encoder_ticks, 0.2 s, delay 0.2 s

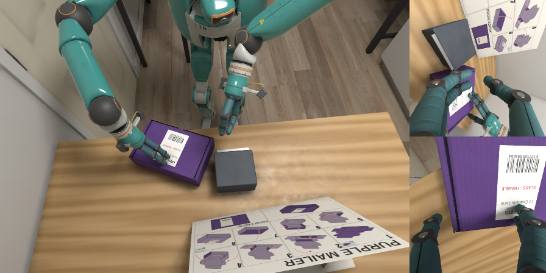R joints 96 47 -79 63 98 -76 -42, 622 -174 77, 4 12 -99, 22 97 13, 126, tips 0 -75 146, 12 74 147, -12 74 146. L joints 131 54 -121 120 34 -49 -67, 574 76 187, 77 -20 -61, 59 -14 79, 20, tips 0 19 145, 12 -18 147, -12 -18 146. Torso joints 449. Base. Camera 895 105 789, -44 -12 -89, -12 99 -8
3144,2581,1150,2760,3161,1182,1572,126,0,-75,146,12,74,147,-12,74,146,3544,2660,667,3416,2438,1489,1290,20,0,19,145,12,-18,147,-12,-18,146,449,0,0,2048

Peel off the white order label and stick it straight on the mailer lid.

3149,2563,1134,2738,3149,1165,1580,117,0,-75,146,12,66,150,-12,61,151,3543,2657,667,3409,2440,1492,1288,20,0,20,145,12,-18,147,-12,-17,147,448,0,0,2048
